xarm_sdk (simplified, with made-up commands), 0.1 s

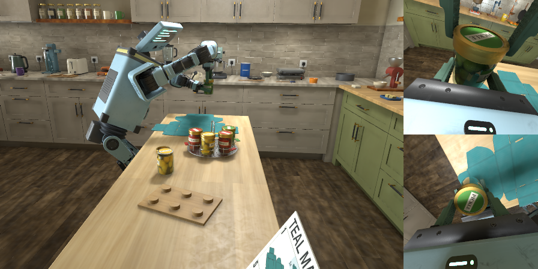R 551 -58 271, 0 0 -100, -70 -71 0, 71. L 557 -62 200, 78 -57 -27, -59 -81 0, 69. Base. Camera -445 -1824 553, 45 83 -32, 88 -47 1
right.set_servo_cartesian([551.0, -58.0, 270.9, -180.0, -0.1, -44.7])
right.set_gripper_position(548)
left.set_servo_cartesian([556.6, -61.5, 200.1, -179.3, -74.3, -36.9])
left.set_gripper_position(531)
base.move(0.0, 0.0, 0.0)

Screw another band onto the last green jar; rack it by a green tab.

right.set_servo_cartesian([550.5, -58.5, 272.1, -180.0, -0.1, -45.7])
right.set_gripper_position(445)
left.set_servo_cartesian([556.6, -61.3, 200.7, -179.4, -74.4, -35.6])
left.set_gripper_position(495)
base.move(1.6, -12.9, -5.4)
